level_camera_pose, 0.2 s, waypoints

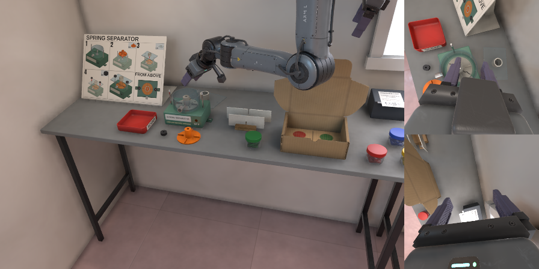R 512 362 1120, -22 94 26, 34 -17 92, 94. L -85 532 1144, -49 73 47, 70 0 72, 49. Base. Camera 697, -4 57 82, 100 7 0
R628591530478594526534483592094 L479633536451573547570500572049 B500500500

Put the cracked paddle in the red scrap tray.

R628591530478594526535483592094 L476634528449574544566500575049
